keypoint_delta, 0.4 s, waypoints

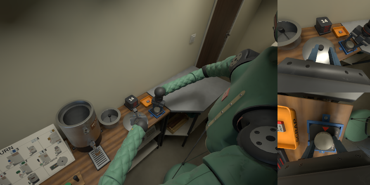R 170 930 808, -1 100 0, 86 1 -51, 58. L -12 807 632, -12 57 81, 99 0 15, 34. Camera 970, 0 67 74, 100 0 0

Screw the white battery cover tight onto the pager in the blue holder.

R500501501492499505509499494 L500500500
